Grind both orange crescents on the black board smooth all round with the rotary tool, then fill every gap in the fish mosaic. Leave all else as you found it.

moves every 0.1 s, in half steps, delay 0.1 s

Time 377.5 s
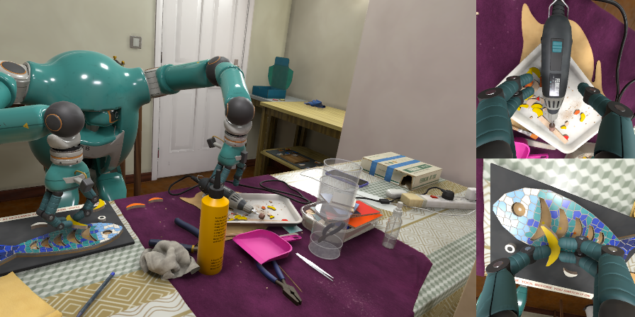C519 R418606413500600500444500417010t500485629i512512631m488512631e348562431 L502598467496598519558487581069t500544645i512457647m488458647e488524527

R539504496500546500500 L491444505
R520502497500526500500 L481440519
L472440530
L472448530
L480462523
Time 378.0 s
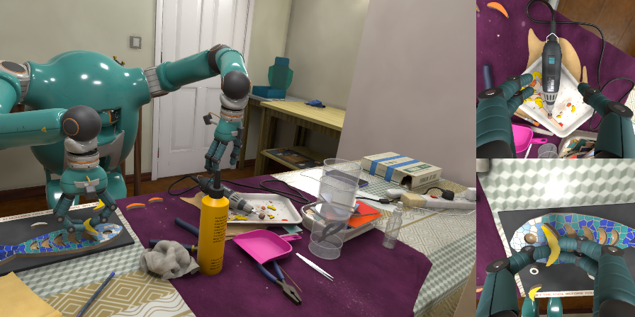C519 R427607412500600500418500443010t500485629i512512631m488512631e358562434 L497581471497598519558487581069t500544645i512457647m488458647e489515533

L489482512
hold
L500500500
L500500500500502500500
hold
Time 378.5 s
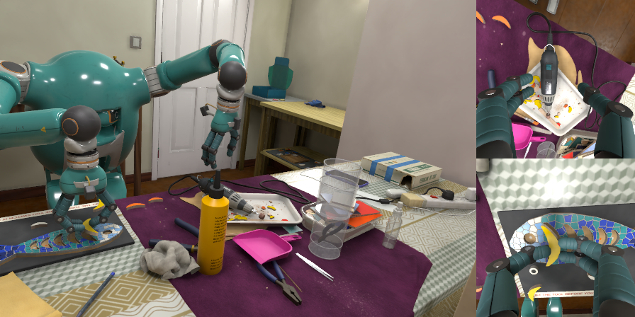C519 R427607412500600500418500443010t500485629i512512631m488512631e358562434 L495578473496598519557486581069t500544645i512457647m488458647e489511536

hold
R498512501
R496522501
R496524499
R499516498i500498499
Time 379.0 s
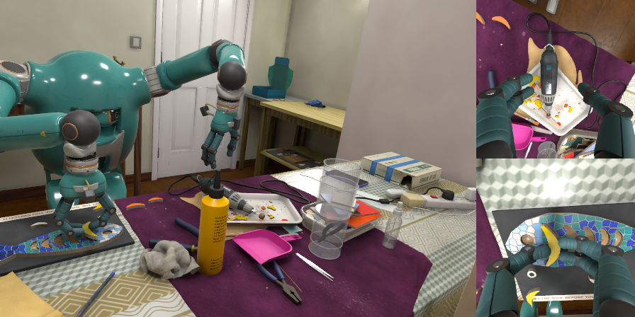C519 R426610412500600500418500443010t500485629i512512631m488512631e357563434 L495578473497598519558486580069t500544645i512457647m488458647e489511536

R500508500t500501500i500499500m500499500
Rt500499500i500501500m500501500
Rt500498500i500502500m500502500
Rt500496500i500504500m500504500
Rt500498500
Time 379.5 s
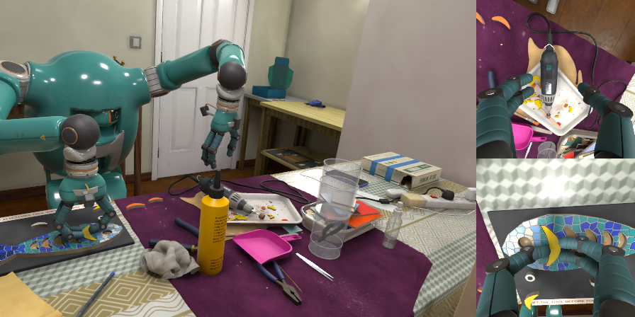C519 R426611412500600500418500443012t500484629i512513631m488512631e357565434 L495578473497598519558486580069t500544645i512457647m488458647e489511536

hold
Rm500502500
hold
Rm500502501
Rm500501501
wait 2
R500492500
R501482502500496500500t500498500i500503500m500503500
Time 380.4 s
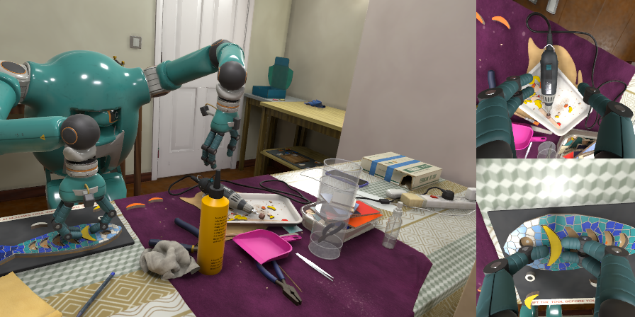C519 R426611412500600500418500443017t500482629i512516631m488516631e357565434 L495578473497598519558486580069t500544645i512457647m488458647e489511536

R499476511500480500500e496484495
R496478520500458500500m500502499e489484493
R496484531500436500500
R494490538500420500500
R494496544498412501500
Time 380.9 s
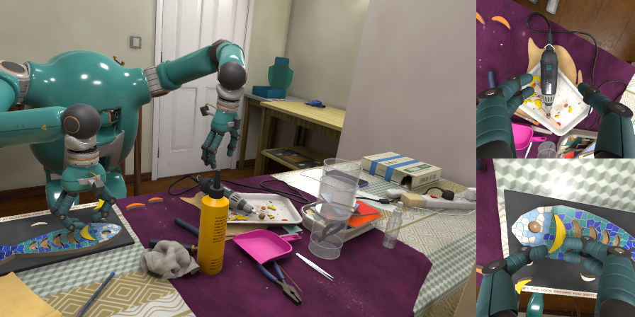C519 R426606416500600500438500422021t500480629i512518631m488518631e355562433 L495578473497598519558486580069t500544645i512457647m488458647e489511536

R493496542498412501500
R493496542501412502500
R493498542501412502500e490490495
R494500544501410502500e492492496
R495500542501412502500
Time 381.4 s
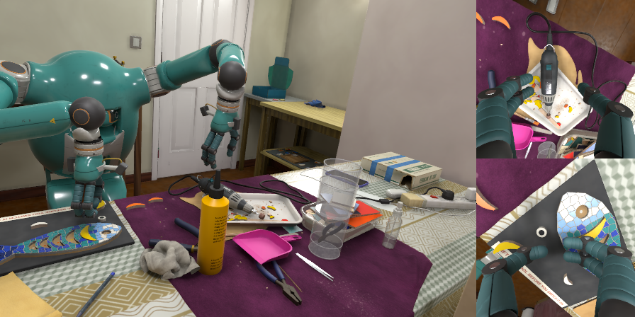C519 R424605428500600500515500401021t500480629i512519631m488518631e351561432 L495578473497598519558486580069t500544645i512457647m488458647e489511536

R496502544501412502500
R493504542500412500500
R493506542500410500500
R493506542498410501500
R494508544499412503500
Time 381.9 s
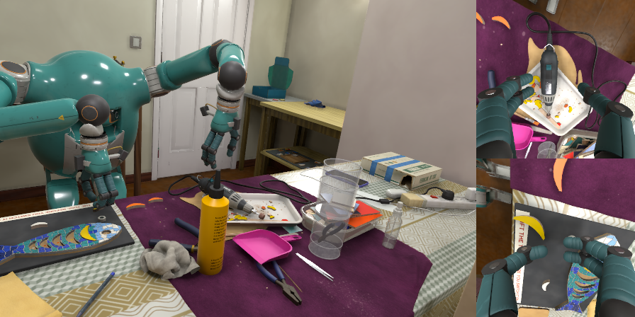C519 R422605439500600500583500444021t500480629i512519631m488518631e350562432 L495578473497598519558486580069t500544645i512457647m488458647e489511536

R495508542501416502500
R494506534501430502500
R495504523500450500500e499494498
R498502513500472500500
hold
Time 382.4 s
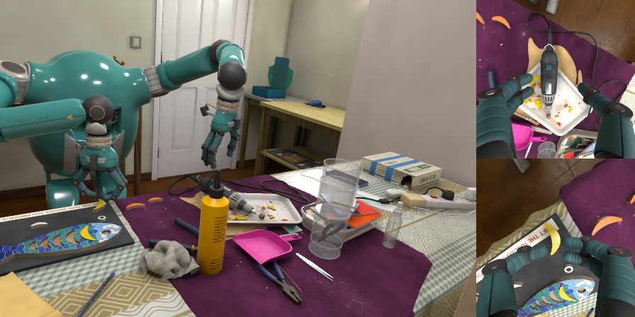C519 R421607449500600500600500509021t500480629i512519631m488518631e350562432 L495578473497598519558486580069t500544645i512457647m488458647e489511536

hold
hold
R500514500500496500500
R498526501500492500500
R498528501
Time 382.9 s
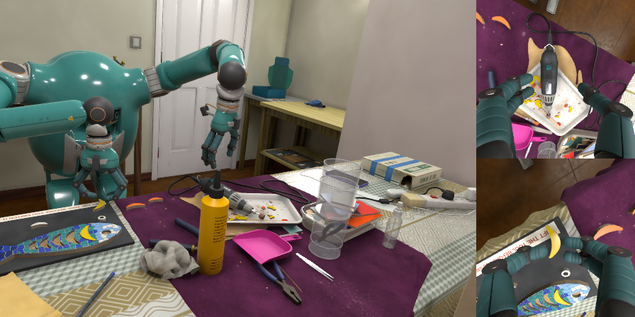C519 R421609450500600500599500516021t500480629i512519631m488518631e350562432 L495578473497598519558486580069t500544645i512457647m488458647e489511536

R500520500
R500512500
hold
hold
Rt500505500i500496500m500496500
Rt500506500i500495500m500495500
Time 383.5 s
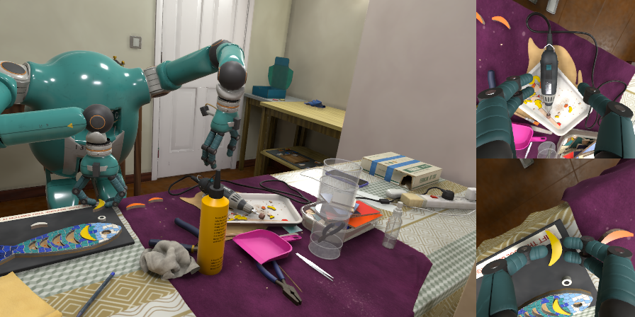C519 R420613450500600500599500517021t500480629i512518631m488518631e349564432 L495578473497598519558486580069t500544645i512457647m488458647e489511536

Ri500495500m500495500
Rt500504500i500495500m500495500
Ri500495500m500495500
Rt500503500i500495500m500495500
Rt500499499i500499499m500499499
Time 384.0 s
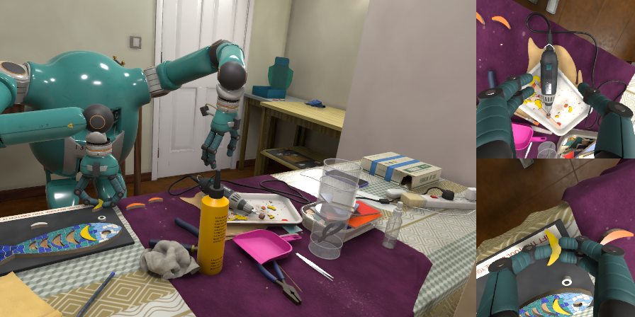C519 R420613450500600500599500517009t500486630i512512631m488512631e349564432 L495578473497598519558486580069t500544645i512457647m488458647e489511536

Rt500501498i500498498m500499498
Rt500502498m500498498
Rt500504498i500497499
hold
hold
R500494500
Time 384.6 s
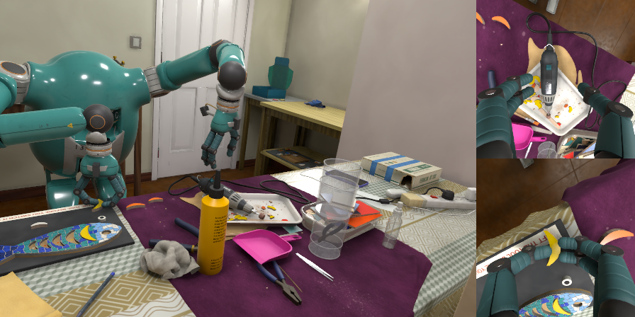C519 R420613450500600500599500517009t500486629i512511631m488512630e349564432 L495578473497598519558486580069t500544645i512457647m488458647e489511536

R500488500
R501482497500504500500
R500480494500514500500
R499482479500538500500
R501486466502564499500
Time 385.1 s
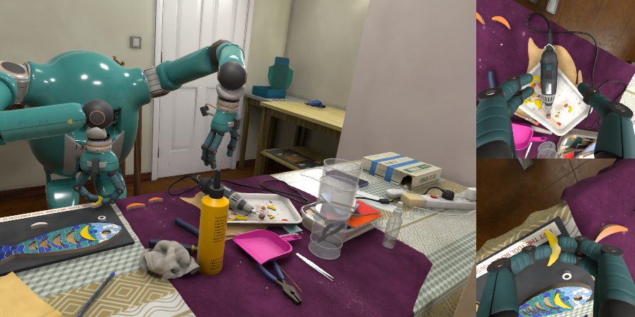C519 R420609449500600500599500512009t500486629i512511631m488512630e349563432 L495578473497598519558486580069t500544645i512457647m488458647e489511536

R501488458502578499500
R500490456500582500500
R499492454499584498500
R499492454499586498500e495492497
R499494454500586500500
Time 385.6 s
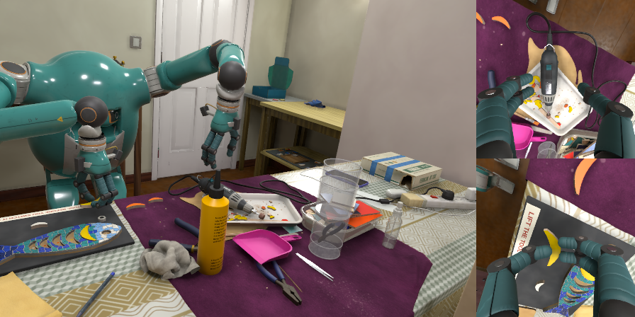C519 R420606438500600500585500447009t500486629i512511631m488512630e348562431 L495578473497598519558486580069t500544645i512457647m488458647e489511536

R502494455500586500500
R500498456501584497500
R499498454499584498500
R500500456500584500500
R502500455500586500500
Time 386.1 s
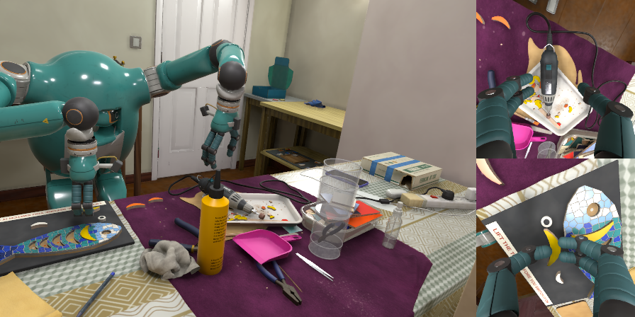C519 R420605426500600500521500402009t500486629i512511631m488512630e348562431 L495578473497598519558486580069t500544645i512457647m488458647e489511536

R501502453499586498500e504496501
R500504456499586498500e504496501
R500504456499584498500t500503499i500496497m500497499e509498501
R501504458499582498500
R501504464499566498500
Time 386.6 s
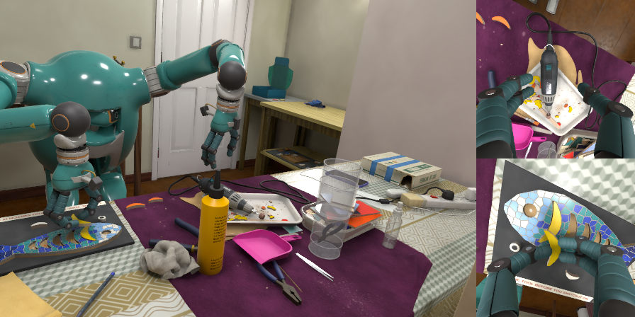C519 R421606414500600500445500417009t500486629i512511631m488512631e350562432 L495578473497598519558486580069t500544645i512457647m488458647e489511536

R500504475500548500500
R500502487500526500500
hold
hold
hold
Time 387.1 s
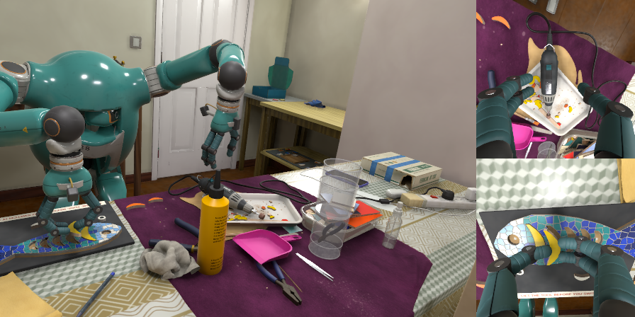C519 R421607408500600500418500443008t500486629i512511631m488511631e352562432 L495578473497598519558486580069t500544645i512457647m488458647e489511536

R499512496
R497522492
R496522495
R499516498t500502499i500498498m500498499
Rt500501500i500499500m500499500
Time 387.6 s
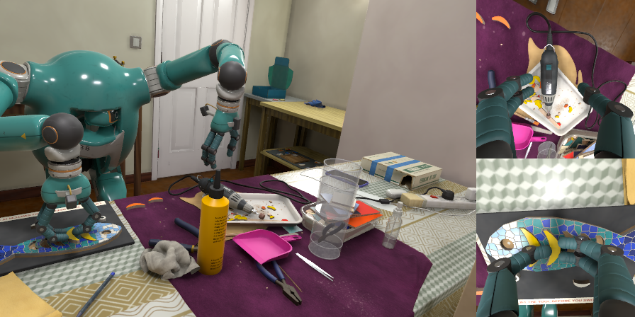C519 R420610407500600500418500443008t500486629i512511631m488511631e352563432 L495578473497598519558486580069t500544645i512457647m488458647e489511536

Rt500499500i500501500m500501500
Rt500498500i500502501m500502500
Rt500496500i500504500m500504500
Rt500496500i500504500m500504500
hold
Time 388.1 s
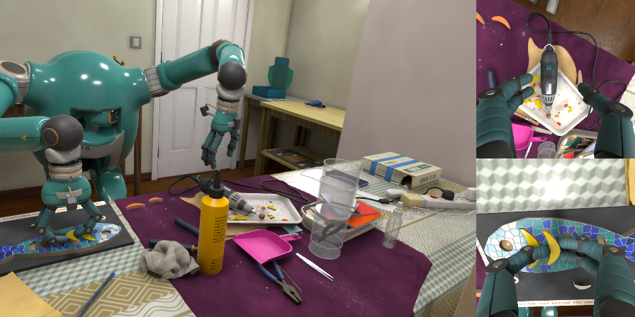C519 R420611407500600500418500443014t500483629i512514631m488514631e352564433 L495578473497598519558486580069t500544645i512457647m488458647e489511536

hold
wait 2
R500492500
R498482501500496500500
R497478503500478500500t500501500i500501500
R493480504500458500500
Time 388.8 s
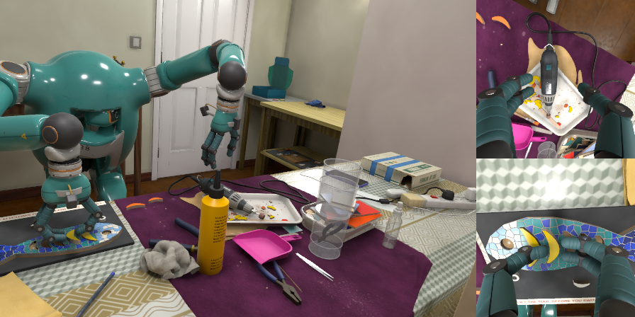C519 R420609407500600500419500442018t500481629i512516631m488516631e351563432 L495578473497598519558486580069t500544645i512457647m488458647e489511536

R489486506501436502500
R485492507501422502500
R485496507500416500500e478488492
R484498508498414501500
R484496508498412501500
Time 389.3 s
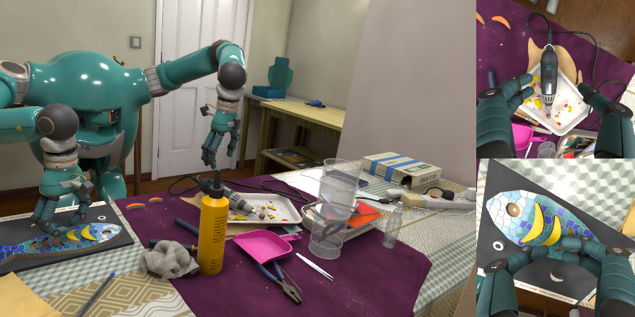C519 R417606409500600500465500406017t500482629i512517631m488516631e348561431 L495578473497598519558486580069t500544645i512457647m488458647e489511536

R485498507501412502500
R485500507501412502500
R486500509498412501500
R484498508498412501500
R484498508501412502500e482488496
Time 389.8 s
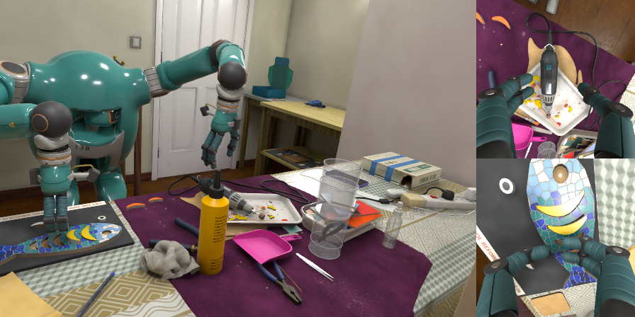C519 R413606411500600500537500407017t500482629i512517631m488516631e342560430 L495578473497598519558486580069t500544645i512457647m488458647e489511536

R484500508501412502500
R486500509500412500500
R486500509498412501500
R485500507499412503500
R484502508499412503500
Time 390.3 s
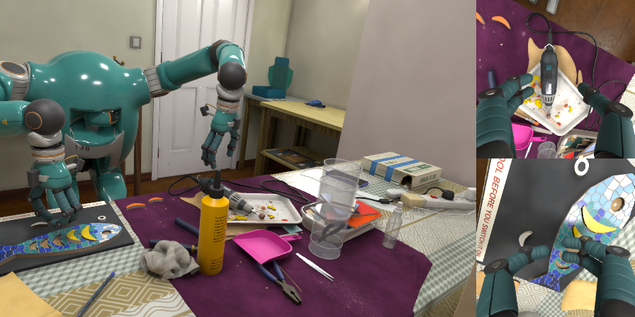C519 R409605413500600500593500463017t500482629i512517631m488516631e337558429 L495578473497598519558486580069t500544645i512457647m488458647e489511536

R484502508501412502500
R485502507500412500500
R485502507500412500500e478488499
R484502508499412503500
R486500509499412503500
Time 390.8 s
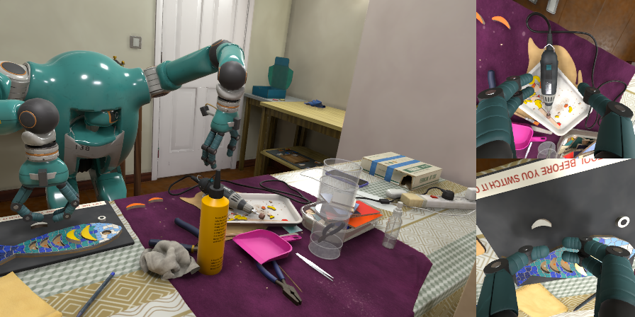C519 R405606415500600500587500550017t500482629i512517631m488516631e332557429 L495578473497598519558486580069t500544645i512457647m488458647e489511536

R486504509500412500500
R485504507500412500500
R484502508498412501500
R484502509499412503500
R484504508499412503500
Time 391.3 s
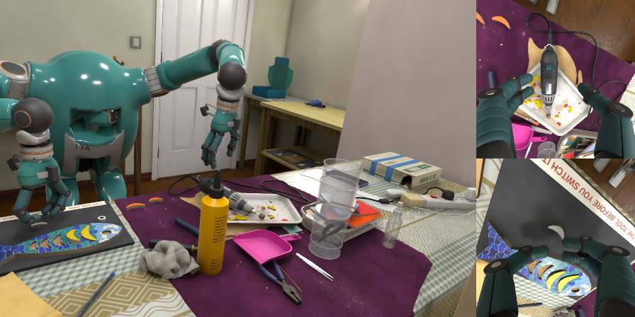C519 R401606417500600500530500595017t500482629i512517631m488516631e328556429 L495578473497598519558486580069t500544645i512457647m488458647e489511536

R485504507498414501500
R489504506500430500500
R491502505500450500500
R494502502500474500500
hold
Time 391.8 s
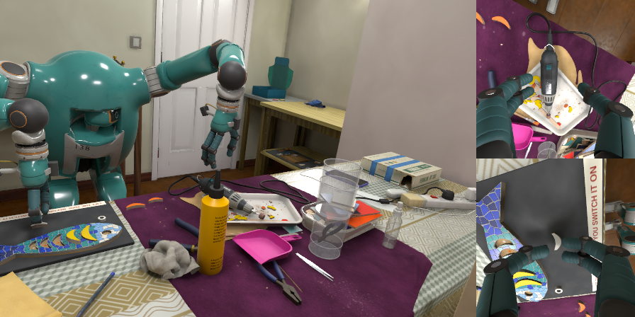C519 R397607419500600500456500590017t500482629i512517631m488516631e324555429 L495578473497598519558486580069t500544645i512457647m488458647e489511536

hold
R501512502500494500500
R499526504501488502500e498504501
R499528503501490502500
R500520500
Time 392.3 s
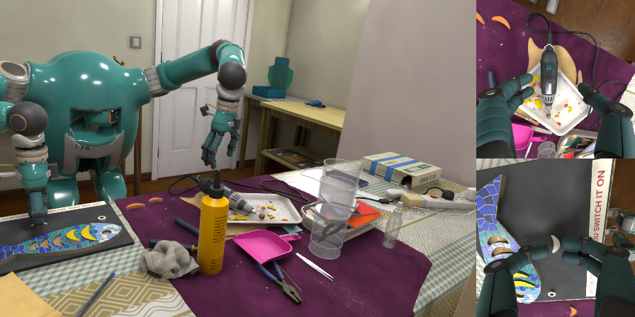C519 R397610420500600500449500586017t500482629i512517631m488516631e323556429 L495578473497598519558486580069t500544645i512457647m488458647e489511536

hold
hold
hold
R500500500t500505500i500495500m500495500
hold
Ri500495500m500495500
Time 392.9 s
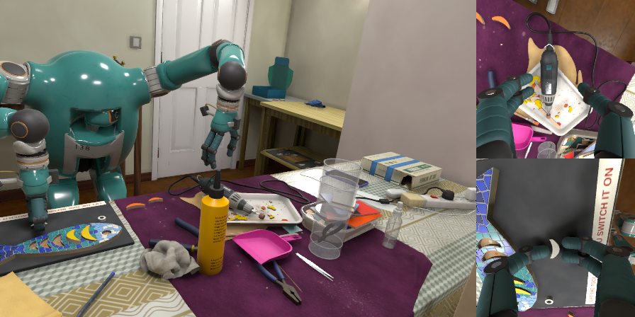C519 R397613420500600500447500585016t500483629i512516631m488515631e323557429 L495578473497598519558486580069t500544645i512457647m488458647e489511536

Rt500503500i500495500m500495500
Rt500503500i500495500m500495500
Rt500503500i500495500m500495500
Rt500499500i500495500m500498500
Rt500501499i500499499m500499499
